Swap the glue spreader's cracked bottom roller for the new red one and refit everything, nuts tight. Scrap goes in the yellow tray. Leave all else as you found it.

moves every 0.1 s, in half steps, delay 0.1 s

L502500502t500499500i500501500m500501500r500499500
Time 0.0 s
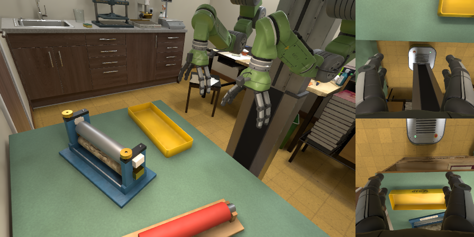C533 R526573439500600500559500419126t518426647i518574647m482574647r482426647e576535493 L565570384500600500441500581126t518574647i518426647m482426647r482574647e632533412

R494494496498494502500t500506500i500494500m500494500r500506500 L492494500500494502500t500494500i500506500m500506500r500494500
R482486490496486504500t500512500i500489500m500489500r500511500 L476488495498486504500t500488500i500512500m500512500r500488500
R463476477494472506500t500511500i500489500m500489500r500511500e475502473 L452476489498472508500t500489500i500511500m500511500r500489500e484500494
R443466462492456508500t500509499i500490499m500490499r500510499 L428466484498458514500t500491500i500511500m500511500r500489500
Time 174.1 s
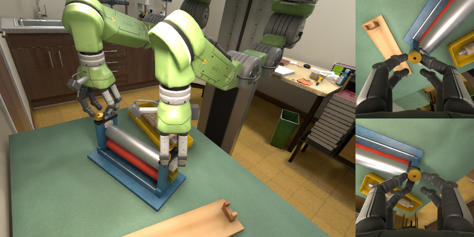C533 R452573371502600507404500528026t518479646i518521647m482520646r482480647e487522434 L506574330507600500501500600025t518520647i518479648m482480647r482520647e551535385

R514498494500608500500t500514495i500478491m500481492r500520492 L498498490500608500500t500480490i500530485m500526487r500474487
R512500492500612500500t500527486i500461478m500464479r500536479 L494498490500612500500t500471484i500542475m500535478r500465478
R508498490500612500500t500533481i500455471m500461473r500539473 L492496494500612500500t500475487i500538479m500523486r500477486
R506498490500612502500t500529484i500459475m500474483r500526483e496518492 L490496496500612502500t500477489i500535482m500517491r500483491
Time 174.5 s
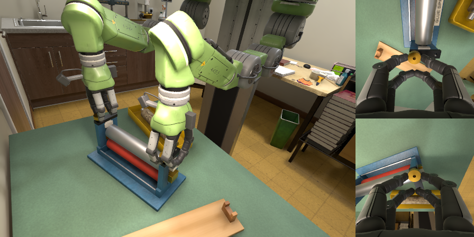C533 R454573369506600504448500585021t518481646i518518646m482506641r482495641e487528433 L504574327505600496568499574021t518517646i518481646m482495641r482505641e551534385

R502496490500612502500t500527486i500462478m500477486r500523486 L488496500500612502500t500479490i500534483m500516492r500485492
R500496490500612500500t501525487i500463479m500479487r500521487 L488496502500612500500i500533484m500515493
R496496492498612500500t501525488i500464480m500479488r500521488 L486496506500612500500t500480491i500532484r500485492
R492496494500612500500t500524488i500465480m500480488r500520488 L488496510500612500500m500514493r500486493
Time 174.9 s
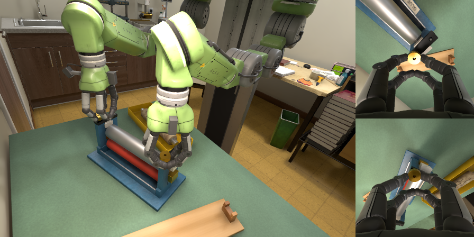C533 R455573365507600499526500596021t518482646i518518646m482505641r482495641e486532432 L501574326500600493600500501021t518517646i518480646m482495641r482505641e552533386

R490496496500612500500i500465481m500480489 L490496514500612500500t500480491i500531485
R488498498500612502500 L490496516500612500500m500513493r500487493
R486496502500612502500 L494496518500612502500
R486496504500612500500e496504496 L495496520500612502500t500481492i500530486r500487494e504462504
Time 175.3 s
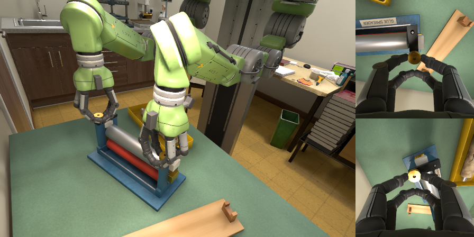C533 R452574362504600494588500547021t518482646i518518646m482505641r482495641e486536431 L498574327495600495569500427021t518517646i518481646m482495641r482505641e552530386

R486496508500614500500e496504496 L499496522500610500500m500512494r500488494e502468502
R486496512500612500500t501524489i500466482m500481489r500519489e498500496 L501496524500610500500i500529486e498484498
R488496514500612500500e498500498 L505496522500612500500i500528487m500511494e496494496
R490496516500612500500e498498498 L509496522500612500500t501481492r500489495e498492498
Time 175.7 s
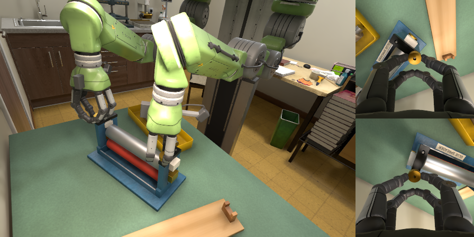C533 R449574362498600493594499467021t518482646i518518646m482505641r482495641e485538431 L497574330493600501494500400021t518518646i518481646m482495641r482506641e553526387

R491496520502612500500t501523489i499466482e498494498 L513496520500612500500e498494496
R495496522502612500500i499467482m500482489e498490496 L516496518500612500500t500482492i500526488m500510495r500490495e496492496
R499498522502612502500i499466482r500518489e498492498 L518496514500610500500m500509495e496494496
R501496524500612502500i499467482 L520496513500612500500t500483493i500525489m500509496e496494494
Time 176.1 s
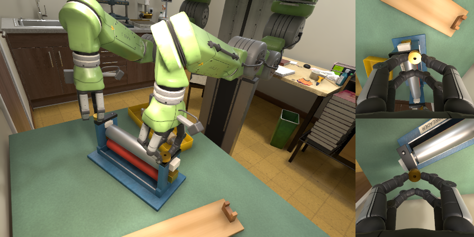C533 R446574364494600497540500408021t519482646i518518646m482505641r482495641e485538431 L498574334495600506423500437021t519518646i518481646m482495641r482506642e553525387

R505496524500610500500e498498498 L520496509500612500500r500491496e496494494
R509498522500610500500e496494498 L520496505500612500500e496494496
R511496520500612500500e500492498 L520498503500612500500e496496496
R516496518500612500500 L520498499498612500500e496492498
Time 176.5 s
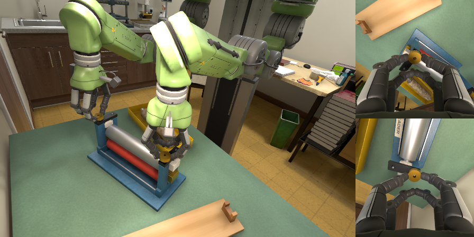C533 R446574368493600502461500408021t519482646i518518646m482505641r482495641e485538431 L502574335501600507401500513021t519518647i518481646m482494642r482506642e553525387

R518496516500612498500i500466482m500481489r500519489 L518496494498612500500
R518496512500604500500 L514496492500604500500
R514496510500566500500 L510496496500566500500e496500496
R508496506500526500500 L506496500500526500500e496512496
